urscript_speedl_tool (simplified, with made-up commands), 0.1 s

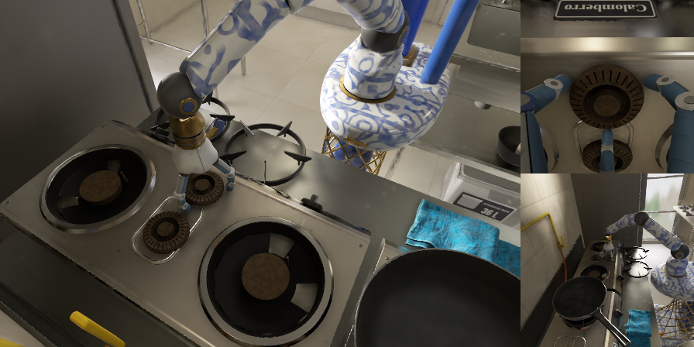R -133 583 433, 0 100 -1, 51 -1 -86, 103, tips 0 -59 146, 52 30 147, -51 30 147. Base. Camera 717, 0 78 63, 100 0 0

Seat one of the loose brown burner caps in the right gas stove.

speedl(in_tool([-0.001, -0.004, 0.003, 0.03, -0.03, 0.00]), a=5)
rq_move(81)
set_thumb([0.000, -0.023, 0.000])
set_index([0.019, 0.011, -0.003])
set_middle([-0.016, 0.014, -0.001])
set_base([0.000, 0.000, 0.00])
